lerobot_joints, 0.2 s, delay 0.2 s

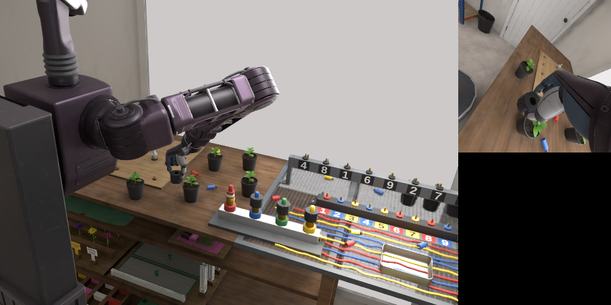R joints 106 31 -138 117 100 -13 -20, 390 -23 127, 0 -1 -100, 4 100 -1, 19, tips 14 17 105, 12 60 105, 5 38 53, -8 36 47, -18 35 43. Torso joints 762. Base. Camera -470 -746 773, 76 47 -45, 55 -84 5
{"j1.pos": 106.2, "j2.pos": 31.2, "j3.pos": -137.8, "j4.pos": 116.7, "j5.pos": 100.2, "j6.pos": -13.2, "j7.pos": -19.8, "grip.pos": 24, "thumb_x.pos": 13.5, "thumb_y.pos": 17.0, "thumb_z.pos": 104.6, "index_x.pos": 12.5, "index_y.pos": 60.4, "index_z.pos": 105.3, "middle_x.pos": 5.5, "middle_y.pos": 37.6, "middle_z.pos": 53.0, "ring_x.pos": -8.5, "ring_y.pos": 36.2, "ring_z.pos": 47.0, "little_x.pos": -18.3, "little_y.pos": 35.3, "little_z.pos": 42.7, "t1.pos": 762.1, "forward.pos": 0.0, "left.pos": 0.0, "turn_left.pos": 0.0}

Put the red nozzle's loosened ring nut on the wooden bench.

{"j1.pos": 86.0, "j2.pos": 33.5, "j3.pos": -119.5, "j4.pos": 119.2, "j5.pos": 48.3, "j6.pos": -31.3, "j7.pos": 34.5, "grip.pos": 5, "thumb_x.pos": 14.6, "thumb_y.pos": 33.5, "thumb_z.pos": 100.9, "index_x.pos": 15.0, "index_y.pos": 44.4, "index_z.pos": 101.4, "middle_x.pos": 5.5, "middle_y.pos": 37.6, "middle_z.pos": 53.0, "ring_x.pos": -8.6, "ring_y.pos": 36.0, "ring_z.pos": 46.9, "little_x.pos": -18.0, "little_y.pos": 35.3, "little_z.pos": 42.6, "t1.pos": 760.8, "forward.pos": 0.0, "left.pos": 0.0, "turn_left.pos": 0.0}
